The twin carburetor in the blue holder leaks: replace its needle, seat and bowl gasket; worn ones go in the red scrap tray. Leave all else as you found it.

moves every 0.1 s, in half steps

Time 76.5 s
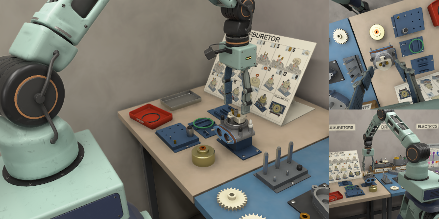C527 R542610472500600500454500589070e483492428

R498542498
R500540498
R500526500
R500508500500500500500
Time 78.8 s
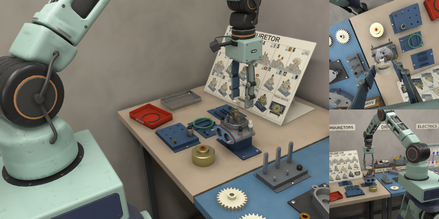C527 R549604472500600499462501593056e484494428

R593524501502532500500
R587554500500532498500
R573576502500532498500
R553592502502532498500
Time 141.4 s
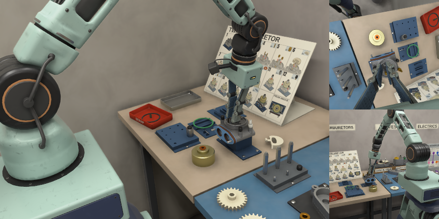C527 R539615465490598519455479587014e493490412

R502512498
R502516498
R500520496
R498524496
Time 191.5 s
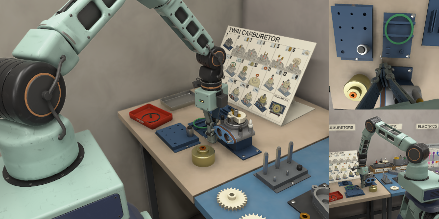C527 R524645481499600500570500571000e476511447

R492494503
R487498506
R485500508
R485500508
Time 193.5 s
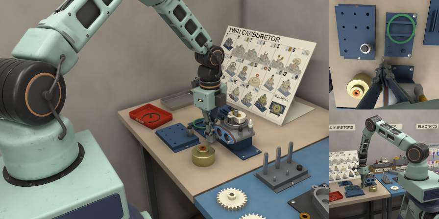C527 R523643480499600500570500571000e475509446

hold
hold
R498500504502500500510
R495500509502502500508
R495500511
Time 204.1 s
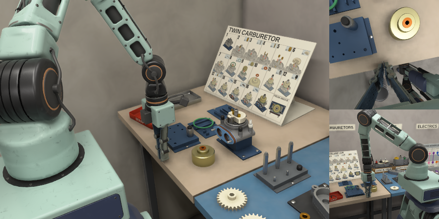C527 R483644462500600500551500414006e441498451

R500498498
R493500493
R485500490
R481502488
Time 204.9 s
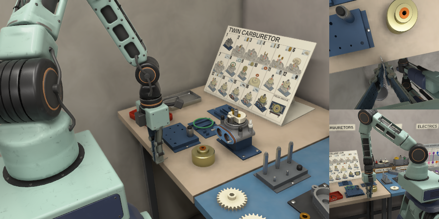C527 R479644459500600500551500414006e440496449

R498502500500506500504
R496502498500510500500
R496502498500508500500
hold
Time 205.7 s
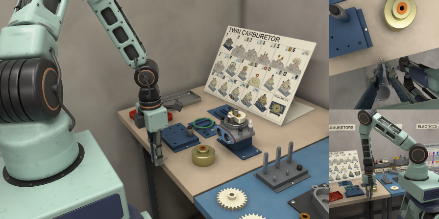C527 R479646458500600500546500411010e441497450

R504504502
hold
R502500500
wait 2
R500500500500500500490
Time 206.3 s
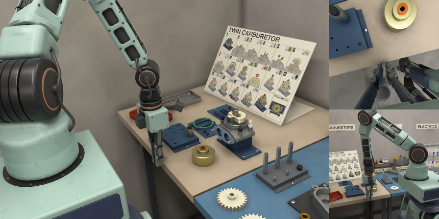C527 R479646459500600500546500411010e442497450

hold
hold
hold
hold
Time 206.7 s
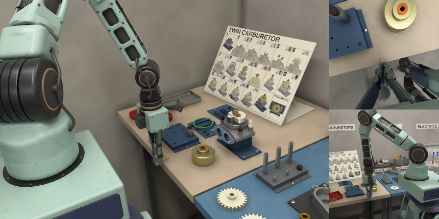C527 R479646459500600500546500411001e442497450

hold
hold
hold
R500496502
R502492502
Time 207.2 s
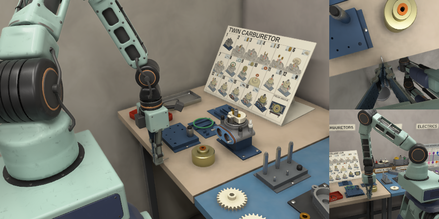C527 R479645459500600500547500411001e442497450

R506490503
R511492505
R513494507
R515494508
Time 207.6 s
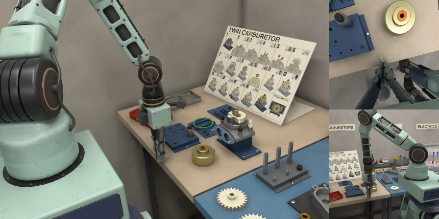C527 R481644460500600500546500411001e441497450

R517494508
R517496508
R509498505
hold
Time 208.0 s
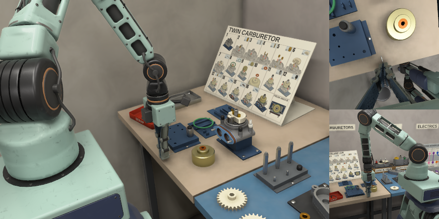C527 R484643461500600500546500411001e441497450

hold
R500492500
R502478500500496498500
R506452499498478498500
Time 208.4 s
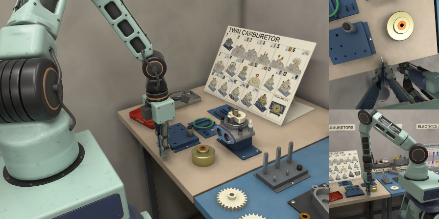C527 R484639461501600500549500413001e440496449

R512428501494458497500
R528420499491448495500
R542422499491446495500
R556434498493444495500
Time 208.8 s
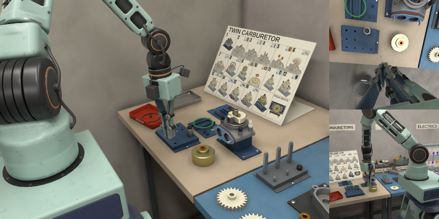C527 R491622461505600496578493438001e435487442

R568444496495444493500
R580456495495444491500
R584466494495444491500
R586476494497444492500
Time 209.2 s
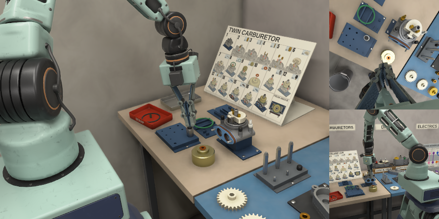C527 R508614460513599496596486477001e440483438

R588482492499444492500
R590488492501444490500
R590492492503444490500
R590496492503446492500
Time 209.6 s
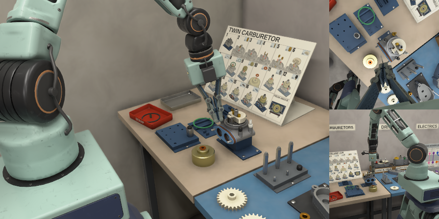C527 R528611458520598504596479518001e454481433

R588500492503446492500
R570506494503454494500
R548510497503466494500
R524508497504482496500
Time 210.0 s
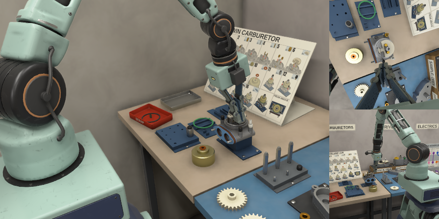C527 R542613457523597512585474545001e469482426

R508504499
hold
hold
hold
R498512500
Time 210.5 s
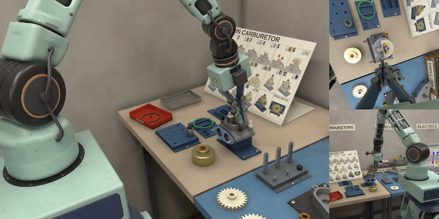C527 R542613457523596513585474546001e470482425

R496524502498500500500
R496520504
hold
hold
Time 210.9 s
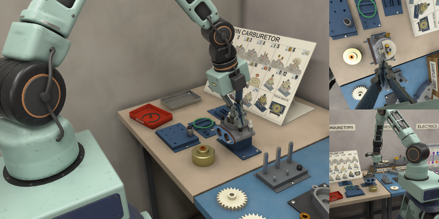C527 R542616457523597512585474546001e471484427

R500498500
hold
hold
R500500502
hold
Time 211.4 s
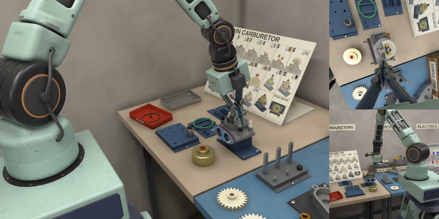C527 R542616457523597512585474546001e471484427

R498500504
R496500504
R498500504
hold
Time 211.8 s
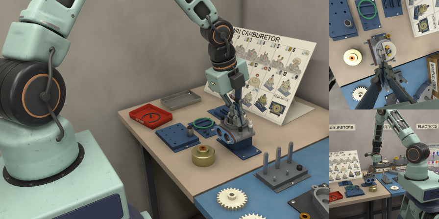C527 R541616458523597512585474546001e471484427

hold
hold
R496500504
R495500509
R493500511
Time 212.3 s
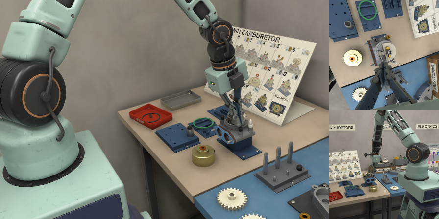C527 R541616459523597512585474546001e470484428

R493500511
R495500511
R495500511
R495500511
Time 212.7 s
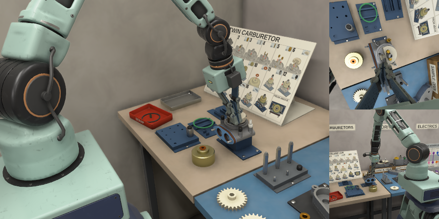C527 R540616462523597512585474546001e469484429

R495500511
R497500506
hold
hold
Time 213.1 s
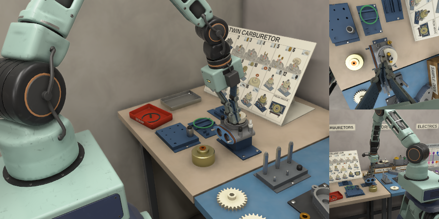C527 R539616463523597512585474546001e468485430

R500500500500500500510
hold
R500500500500500500504
hold
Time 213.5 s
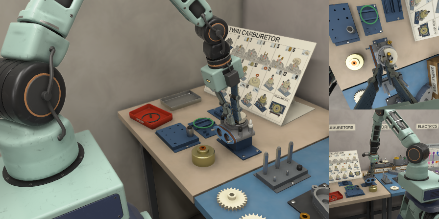C527 R539616463523597512585474546009e468485430

R502502498
R502500498
R500500500500500500495
R500500500
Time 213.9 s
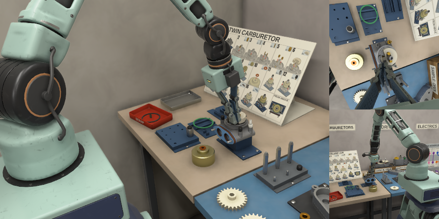C527 R539616463523597512585474546002e468485430

hold
hold
hold
hold
R500500502
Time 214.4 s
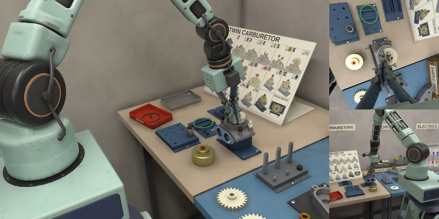C527 R539616463523597512585474546001e468485430

R498500502
R498500502
hold
hold
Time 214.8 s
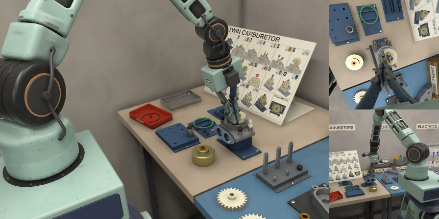C527 R539616463523597512585474546001e468485430

R500500500500500500510
hold
hold
hold
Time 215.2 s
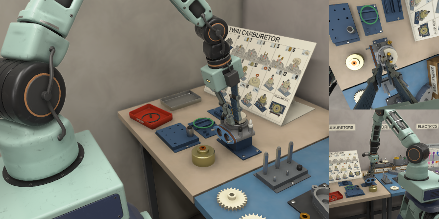C527 R539616463523597512585474546015e468485430

hold
R502502500500500500492
hold
hold
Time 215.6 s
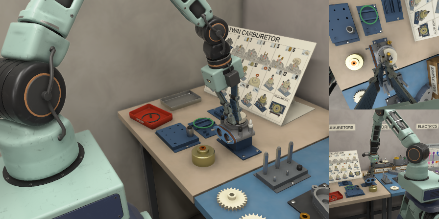C527 R539616463523597512585474546006e468485430

hold
hold
R498498500
R498486498e501490488
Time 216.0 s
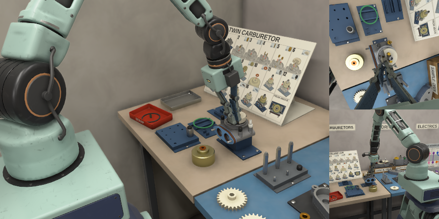C527 R539616463523597512585474546006e468485430

R496472496500494502540e497480478
R495452507498472504540
R491442523497450506540
R484460550495438507540
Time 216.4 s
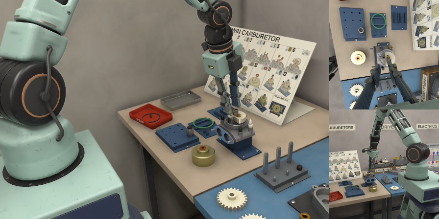C527 R537605466517597515571477567033e468480424

R472488572493434507540
R465506585493432507540
R468510586493430505530
R467518582492430503500
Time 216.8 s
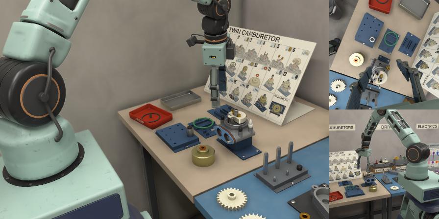C527 R530606484505599514528485595084e472485427

R467526582492432503500
R469534578492432501500
R470544574492432501500
R473556565494432499500
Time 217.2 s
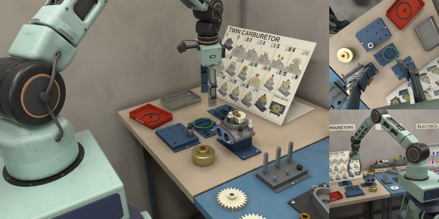C527 R523614501498600507477493597084e476497437

R476566557494432499500
R481576544494432497500
R487580530495434494500
R492570517498444496500
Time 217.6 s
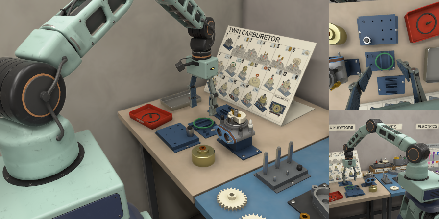C527 R519631509499600501433499574084e479513446

R497552508498460496500
R500528502500480496500
hold
hold
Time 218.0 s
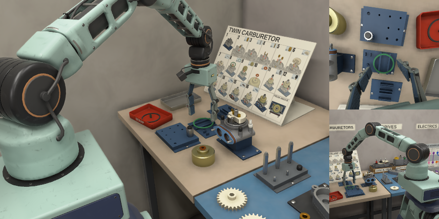C527 R519636510501600500423501564084e479519448

hold
R500512500500500500496
R500524498
R502530498
